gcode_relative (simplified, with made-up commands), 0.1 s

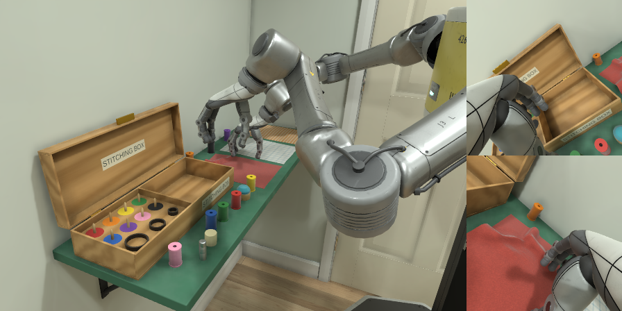R 617 -227 35, 0 0 -100, 99 -14 0, 69, tips 12 10 134, 25 94 136, 7 95 136, -11 94 131. L 625 114 214, -1 0 -100, -97 25 1, 67, tips 12 -11 134, 25 -94 136, 6 -94 135, -11 -93 131. Base. Camera 490 875 498, 14 -91 -39, -99 -17 3

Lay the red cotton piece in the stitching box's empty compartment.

T1 G91 G1 X0.0 Y-1.9 Z-1.6 A0.0 B0.0 C0.2 S62.6
T1 M100 (thumb) 0.1 1.8 0.0
T1 M100 (ring) 0.0 -1.8 0.0
T2 G91 G1 X5.7 Y-16.2 Z-4.2 A0.2 B-0.2 C-0.9 S59.3
T2 M100 (thumb) -0.3 -1.2 0.1
T2 M100 (middle) 0.0 1.6 0.0
T2 M100 (ring) 0.0 1.4 0.0
